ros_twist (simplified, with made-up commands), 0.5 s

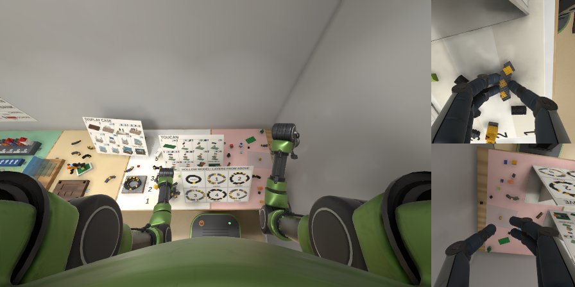R 451 -341 335, 0 0 -100, -21 98 0, 23, tips 0 -21 146, 12 19 147, -12 19 147. L 304 295 23, 3 0 -100, -96 28 -3, 13, tips 0 17 146, 12 -14 147, -12 -13 147. Base. Head 0 59. Camera 101 0 1029, 51 0 -86, 0 -100 0

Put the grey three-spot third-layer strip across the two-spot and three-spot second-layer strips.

right_twist: {linear: {x: -0.002, y: 0.000, z: 0.001}, angular: {x: 0.00, y: 0.00, z: 0.00}}
right_gripper: {position: 0.023}
right_thumb: {thumb_x: 0.000, thumb_y: 0.000, thumb_z: 0.000}
right_index: {index_x: 0.000, index_y: 0.000, index_z: 0.000}
right_middle: {middle_x: 0.000, middle_y: 0.000, middle_z: 0.000}
left_twist: {linear: {x: 0.065, y: 0.159, z: 0.110}, angular: {x: 0.04, y: -0.02, z: -0.23}}
left_gripper: {position: 0.000}
left_thumb: {thumb_x: 0.000, thumb_y: 0.000, thumb_z: 0.000}
left_index: {index_x: 0.000, index_y: 0.000, index_z: 0.000}
left_middle: {middle_x: 0.000, middle_y: 0.000, middle_z: 0.000}
cmd_vel: {linear: {x: 0.000, y: 0.000}, angular: {z: 0.000}}
head: {pan: 0.00, tilt: 0.00}
